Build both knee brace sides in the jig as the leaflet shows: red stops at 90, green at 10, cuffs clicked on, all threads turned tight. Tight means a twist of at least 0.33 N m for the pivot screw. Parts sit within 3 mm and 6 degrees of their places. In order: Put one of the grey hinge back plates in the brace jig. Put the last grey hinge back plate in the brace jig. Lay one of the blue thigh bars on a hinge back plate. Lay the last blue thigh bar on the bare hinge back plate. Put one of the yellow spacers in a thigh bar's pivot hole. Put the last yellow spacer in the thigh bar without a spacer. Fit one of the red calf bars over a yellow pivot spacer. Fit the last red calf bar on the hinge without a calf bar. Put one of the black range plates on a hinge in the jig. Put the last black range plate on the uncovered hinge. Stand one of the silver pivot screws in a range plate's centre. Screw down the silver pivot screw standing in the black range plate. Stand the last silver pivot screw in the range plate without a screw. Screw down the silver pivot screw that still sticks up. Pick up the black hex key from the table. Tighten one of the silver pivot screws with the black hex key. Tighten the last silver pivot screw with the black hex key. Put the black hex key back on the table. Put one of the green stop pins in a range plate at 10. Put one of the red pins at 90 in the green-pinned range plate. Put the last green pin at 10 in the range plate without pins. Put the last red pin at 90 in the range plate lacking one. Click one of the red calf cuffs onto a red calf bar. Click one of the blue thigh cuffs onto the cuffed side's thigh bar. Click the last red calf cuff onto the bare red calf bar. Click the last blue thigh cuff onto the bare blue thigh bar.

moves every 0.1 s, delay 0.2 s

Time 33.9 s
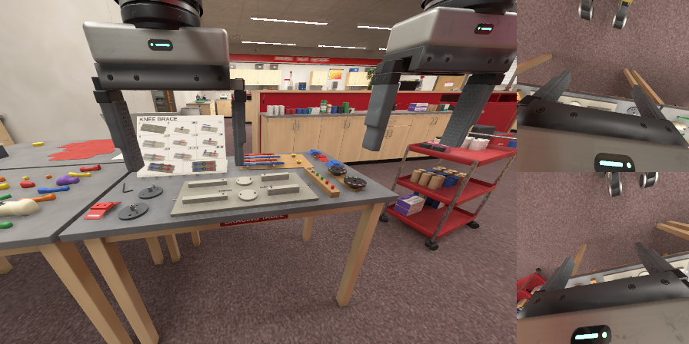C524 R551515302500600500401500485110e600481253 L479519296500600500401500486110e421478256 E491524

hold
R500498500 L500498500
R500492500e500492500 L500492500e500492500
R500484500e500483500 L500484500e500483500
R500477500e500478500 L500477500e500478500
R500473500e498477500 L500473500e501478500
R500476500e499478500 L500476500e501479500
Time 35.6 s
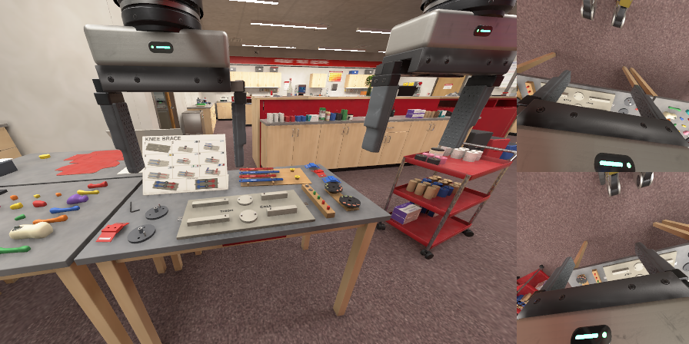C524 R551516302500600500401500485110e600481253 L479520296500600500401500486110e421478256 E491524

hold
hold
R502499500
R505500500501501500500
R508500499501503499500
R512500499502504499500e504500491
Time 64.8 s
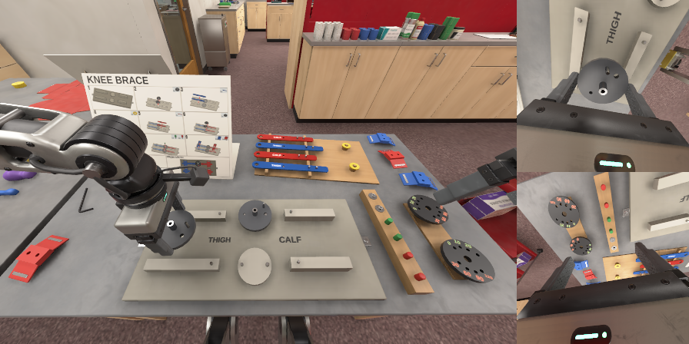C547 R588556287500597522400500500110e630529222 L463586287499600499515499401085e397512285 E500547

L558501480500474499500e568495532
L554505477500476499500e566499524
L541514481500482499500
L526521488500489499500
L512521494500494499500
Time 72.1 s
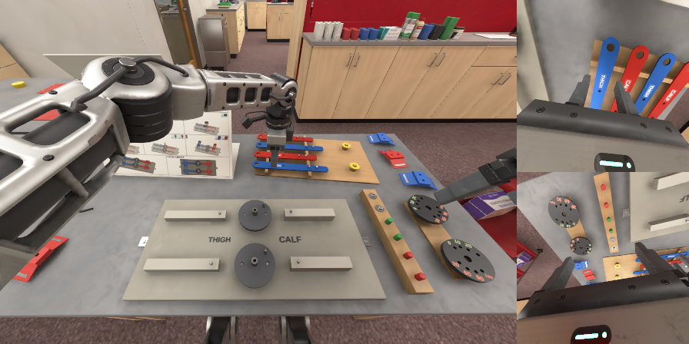C547 R588556287500597522400500500110e630529222 L513596350499600500510500599044e461526303 E500547

L500507500
hold
hold
L500500500500500500460
L500500500500500500460
L500500500500500500460
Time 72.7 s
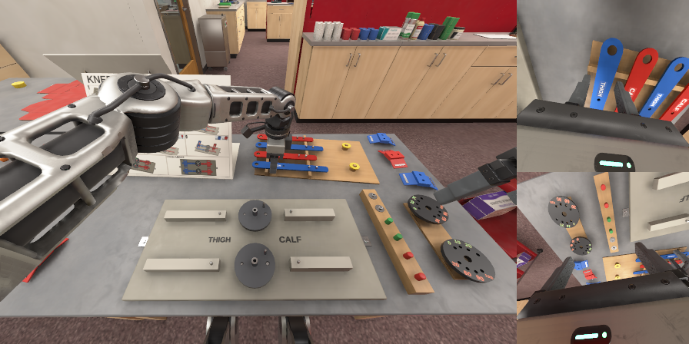C547 R588556287500597522400500500110e630529222 L513601350499600500510500599044e461528303 E500547

L500500500500500500490
L500500500500500500490
L500500500500500500490
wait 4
L500497500
L500493500
L500483500
L500473499500502500500
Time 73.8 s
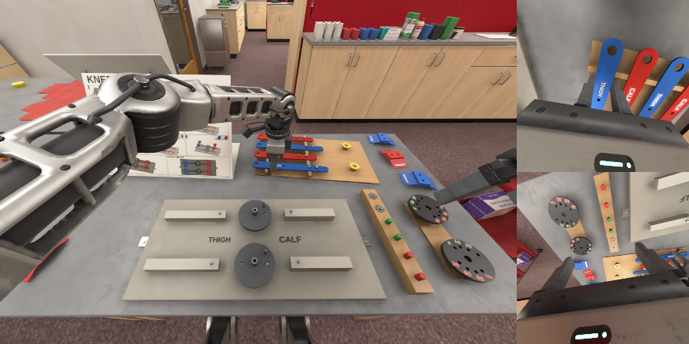C547 R588556287500597522400500500110e630529222 L513600350499600500510500599029e461527303 E500547

L497467495500509500500
L494468489500519501500
L489479483499532502500
L486492478498542503500
L484499475498547503500
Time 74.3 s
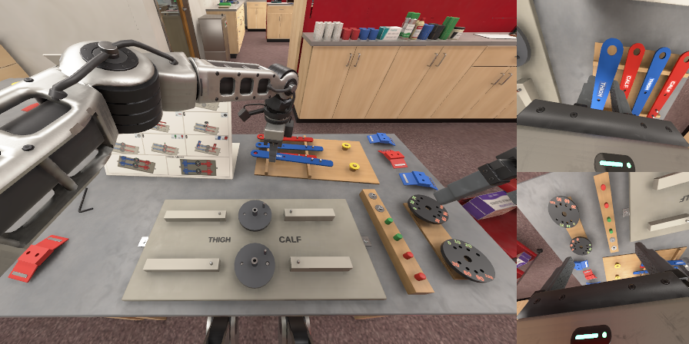C547 R588556287500597522400500500110e630529222 L511585346498600501531500595029e454517303 E500547

L485499474498548503500
L485499474496549504500e481490498
L484500474496549504500e484493499
L484500474495548503500e482497499
L484500474494548503500e482497498
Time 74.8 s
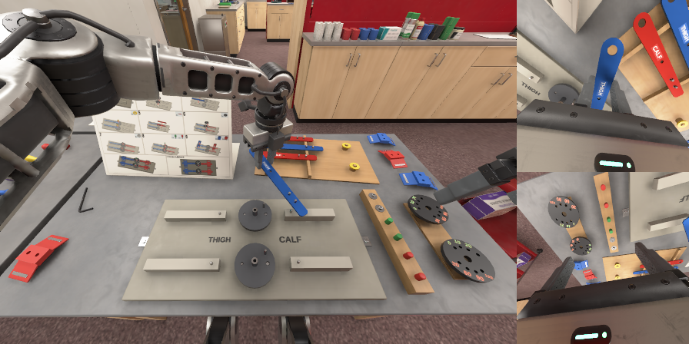C547 R588556287500597522400500500110e630529222 L503585333492600501594508535029e442513303 E500547

L485500474494549503500
L485500474494549504500
L484499474493548504500
L484500474492548504500
L484500474492548503500
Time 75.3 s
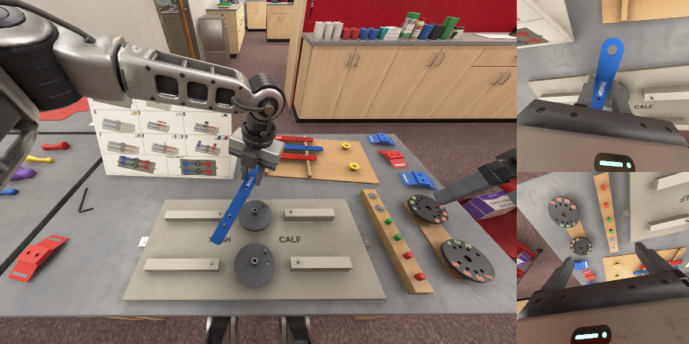C547 R588556287500598522400500500110e630529222 L494584318486599501583512445029e433511302 E500547

L485501475491546503500
L487504478492540503500
L490507483493531503500
L494507489496520502500
L497506494498510501500
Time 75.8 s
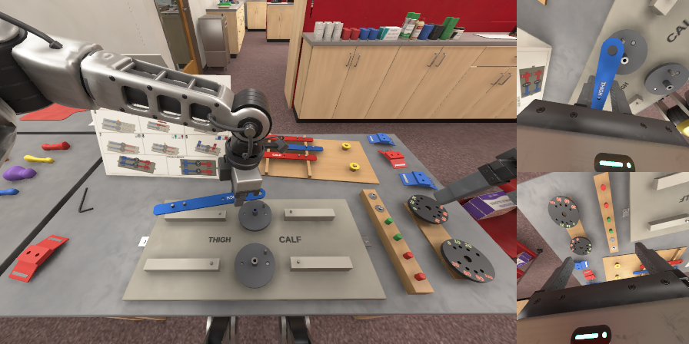C547 R588556287500597522400500500110e630529222 L486586305481598501515504401029e427513301 E500547

L498504498499504501500
hold
hold
hold
hold
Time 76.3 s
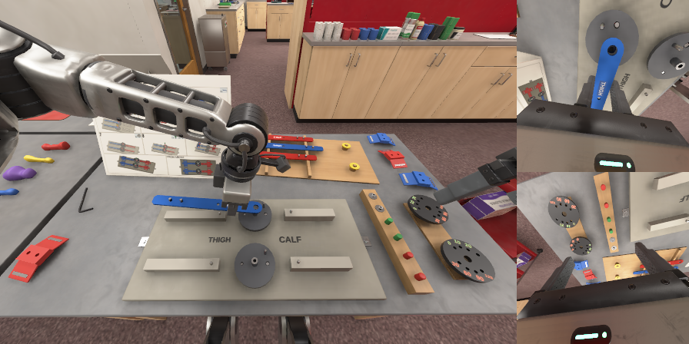C547 R588556287500597522400500500110e630529222 L485588303479598501500501400029e427514301 E500547

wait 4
L501502500500500503500
L501503499500500505500
L501505499
L499505500
L497503500
L496501500
